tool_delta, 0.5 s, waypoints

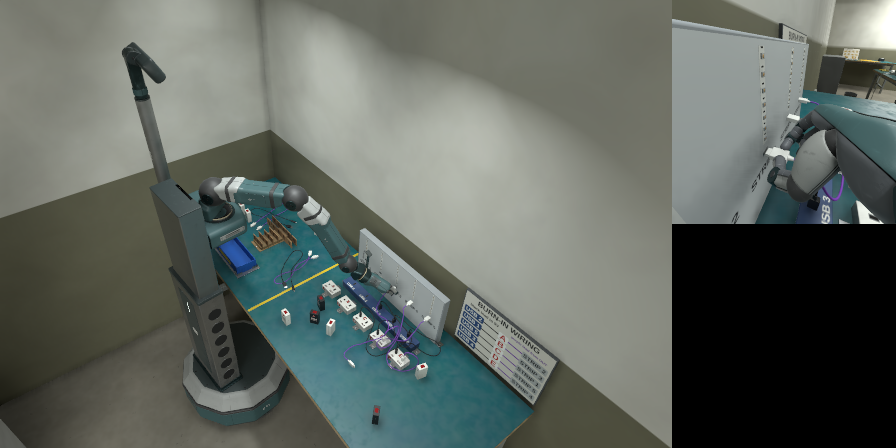R 255 1501 1344, 55 77 32, 60 -10 -79, 4, tips 19 33 108, 18 59 110, 6 45 63. Base. Camera 1617, 1 65 76, 100 -1 0

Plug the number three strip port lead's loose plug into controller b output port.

R507499505501500499496t502526480i506473476m500500500 B500500500
